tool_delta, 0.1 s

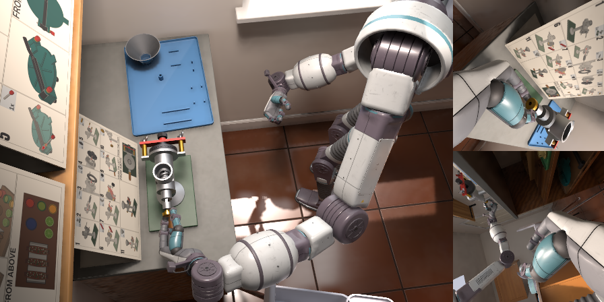R 236 1462 894, 32 -68 -66, -55 43 -71, 20, tips 21 30 153, 22 87 155, 8 54 93. L -161 1200 377, -17 6 98, 54 -83 14, 12, tips 21 -36 153, 23 -80 155, 9 -56 78. Base. Camera 2225, 0 90 44, 100 0 0

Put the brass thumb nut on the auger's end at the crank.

R500500500500500500499t500500500i499500500m500500500 L502501501501500500488t502494499i501507498m500500500 B500500500
